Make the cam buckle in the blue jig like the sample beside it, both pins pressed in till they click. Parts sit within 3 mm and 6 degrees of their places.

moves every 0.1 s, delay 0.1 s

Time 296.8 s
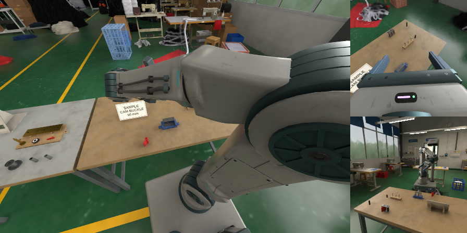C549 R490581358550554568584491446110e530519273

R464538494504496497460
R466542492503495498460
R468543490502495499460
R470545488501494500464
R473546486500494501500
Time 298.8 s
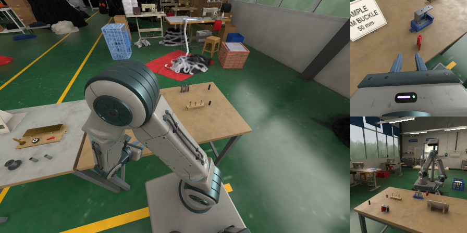C549 R455646333526562574595500467034e480532293

hold
hold
R505500503
R512501506500501500500
R522503510500502500500
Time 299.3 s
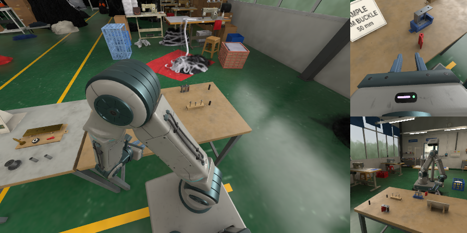C549 R457647334526562574594500467034e481532293

R529504513500503500500
R527503512500503500500
R519502509
R511501505500501500500
R505501502
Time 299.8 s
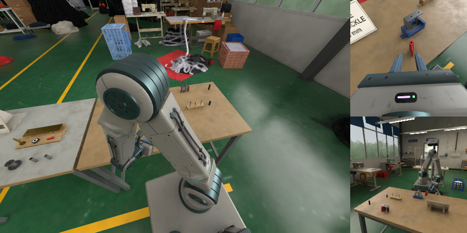C549 R468648339529562573593500463034e485530295

hold
hold
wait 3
R504503502500499500500
R507507505500498500490
R508514507500498500500
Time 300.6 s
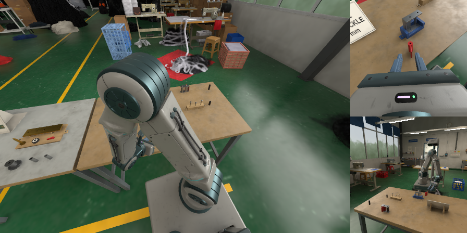C549 R470649340528562573593500464034e484531296

R508519509500498500500
R506518509
R504514508
R503509507
R502506506
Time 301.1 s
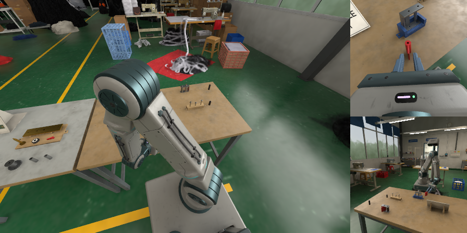C549 R473658344527562574594500466024e477536302

hold
R500501501
R500500500500500500476
hold
hold
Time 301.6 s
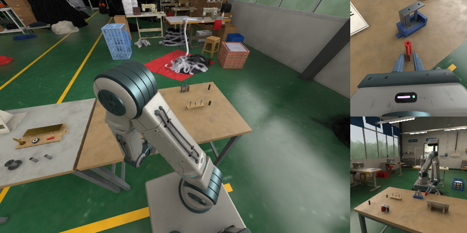C549 R473659346527562574594500466004e477537302

hold
hold
hold
R500493500
R498485499
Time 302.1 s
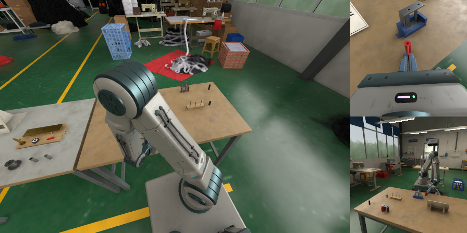C549 R473658345527562574594500466004e478536302

R490480494500497500500
R479479488499493500500
R468478481498490499500
R461477476498488499500
R458477474498487499500
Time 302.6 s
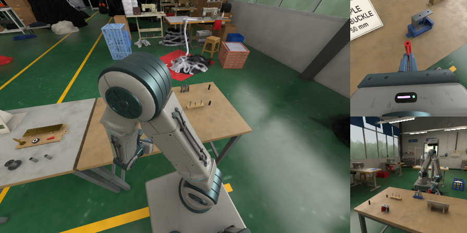C549 R460646338517563575598498479004e487529293

R457477473498487500500
R456476474498487500500
R456476474498486500500
R456477473498486499500
R457477473498487499500
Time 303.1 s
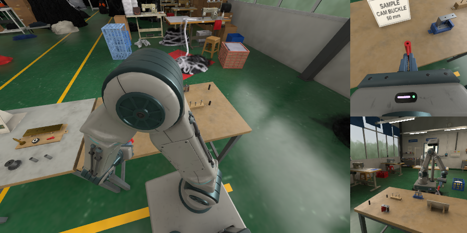C549 R437633323499566575600497505004e492526286

R459478474497487500500
R463479477498488500500
R472484483499491500500
R482491489499494500500
R491496495
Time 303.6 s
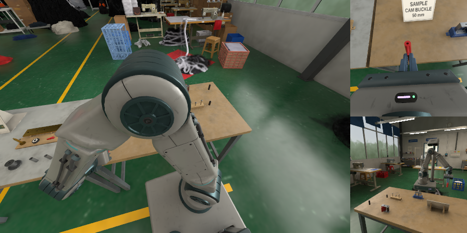C549 R420624312486569571597496523004e493525284

hold
R500500500
hold
B499500501
B495500508
B486500521
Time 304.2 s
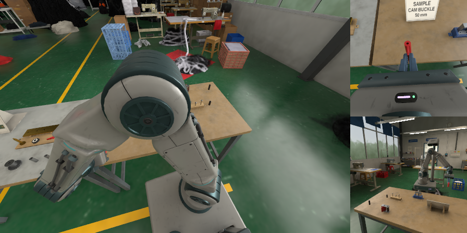C549 R419624312485569571597497524004e493525283

B475499538
R500499497 B466498552
B459498562
B454497567
R501499499 B451497571
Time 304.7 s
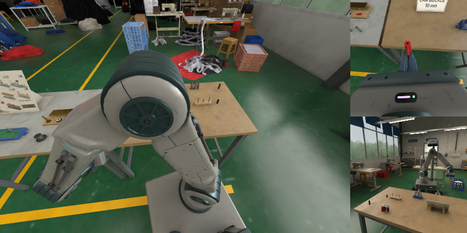C549 R419624311485569571597497524004e493525280

B452497571
B454497567
B459497560
B466498549
R500500502 B475499535
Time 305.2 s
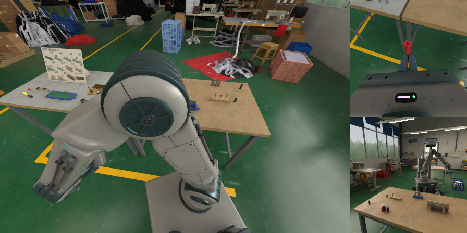C549 R419623311485569571597497524004e493525282

B485499520
B493499505
R500500502 B492500489
B483500473
R502499500 B471501458
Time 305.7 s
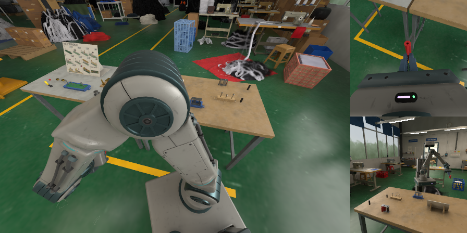C549 R419624312485569571597496524004e493525283

B461501445
B454502434
R500500500 B451503428
B450503426
R500500501 B452503430
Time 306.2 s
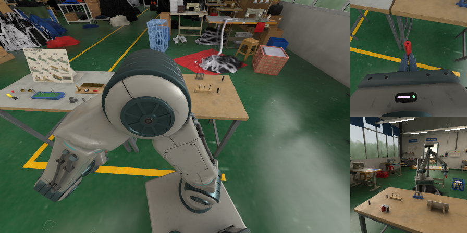C549 R419623312485569571597497524004e494525282

B457503437
R500500500 B464502447
B474502463
B485501480
R499500500 B498501492
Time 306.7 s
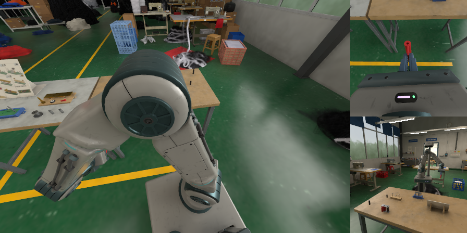C549 R419623312485569571597497524004e493525284

B512501491
B525500479
B537500463
B548499451
R501500502 B556498443
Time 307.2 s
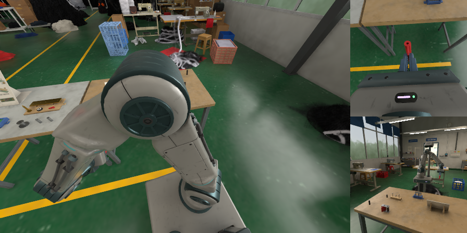C549 R419623312485569571597497524004e492525288

B561497437
B562497437
B561497439
B556497444
B548497451
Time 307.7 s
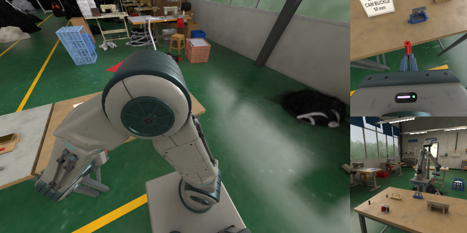C549 R419623312485569571597497524004e493525287

B537498463
R500499498 B525499477
B512499491
R500499497
hold
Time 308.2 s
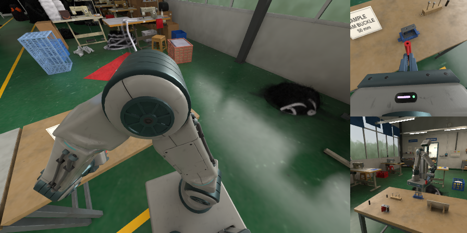C549 R419624312485569571597497524004e493525284

hold
hold
hold
R499504506 B500500500
R497510514
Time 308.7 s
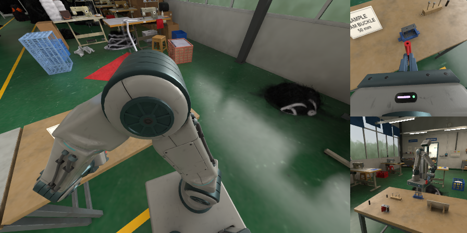C549 R419623312485569571597497524004e492526284

R493519526
R490526535
R489530541
R489531542500499500500
R491529537
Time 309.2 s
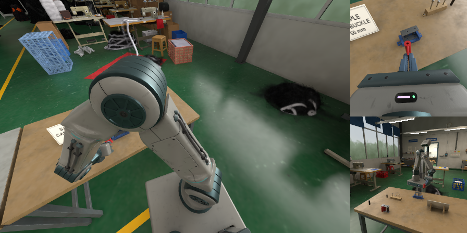C549 R414636329485569571597496524004e481532293

R492526531
R495523521
R497521513
R499513506
R499505502
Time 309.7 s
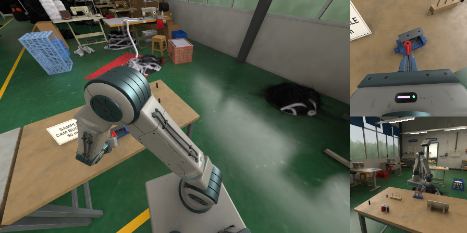C549 R411649342485569571597496524004e473539300

hold
hold
hold
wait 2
R501501500
R501502501
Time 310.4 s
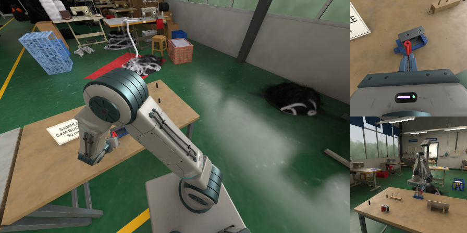C549 R411650342485569571597496524004e472539300

R500503503
R500504503
R500504503
R500503503
R500503502
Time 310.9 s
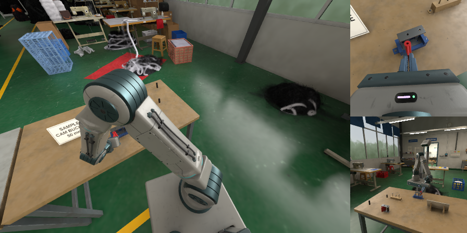C549 R411652343485569571597496524004e471540301

R501503501
R501503500
R500503500
R500503500
R500503500
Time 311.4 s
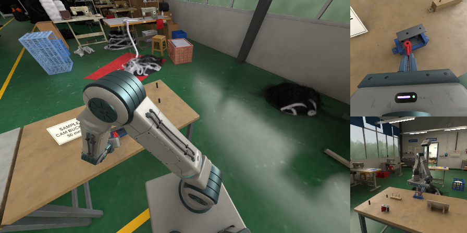C549 R411654344485569571597496524004e470541301

R500503500
R500500500
hold
hold
hold
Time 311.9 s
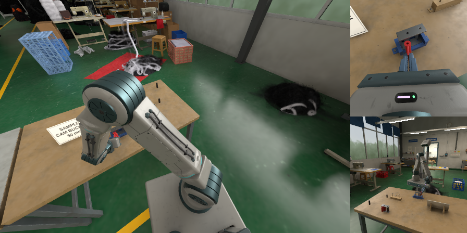C549 R411654344485569571597496524004e470541301

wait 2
R500500501
R500500504
R500500505
R500500505
R499499503
R499499502
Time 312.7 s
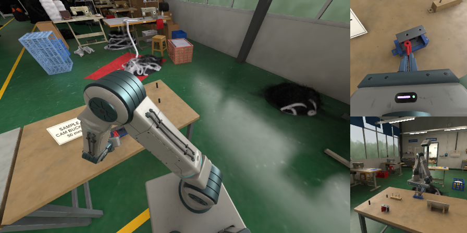C549 R411654345485569571597496524004e470541302

R500499502
R500499503501501501500
R499499504502501501500
R498500504503500502500
R498501504503499502500
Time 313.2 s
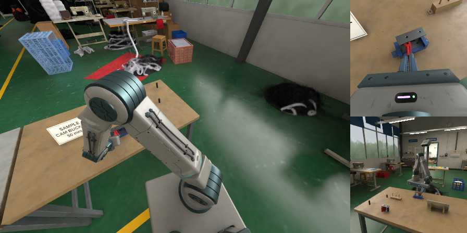C549 R410653347485567572597497524004e469542302

R499501504503500502500
R499501505503500502500
R499501506503500502500
R499501506
R499500505502500501500
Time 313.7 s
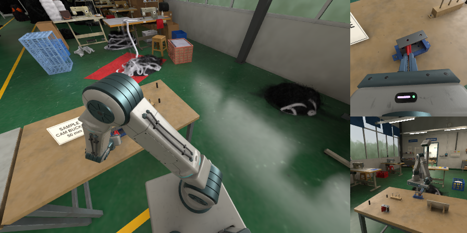C549 R409654350482563576597499524004e468543303

R499500504502500501500
hold
hold
hold
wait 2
R500500500500500500510
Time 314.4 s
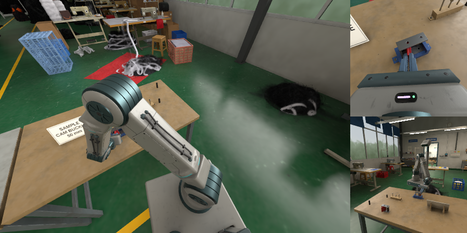C549 R409654351481561577597500524004e467544303

hold
hold
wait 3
R502497495
R503493490
R505487486
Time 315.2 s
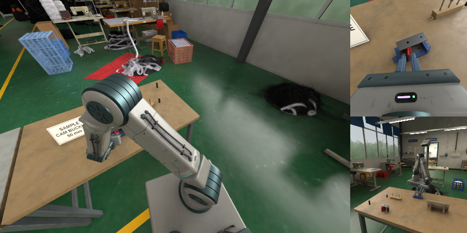C549 R409654349482561577597500524014e468543302

R506481489500500500521
R508474504500501500500
R510470521501502500500
R513477536501503500500
R515488544501503500500
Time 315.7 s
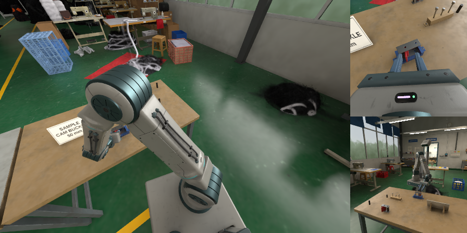C549 R413641352483561578598500522035e478536300

R516497548501504500500
R517501549501504501500
R517502548501503501500
R517503548501503500500
R517503548501504500500
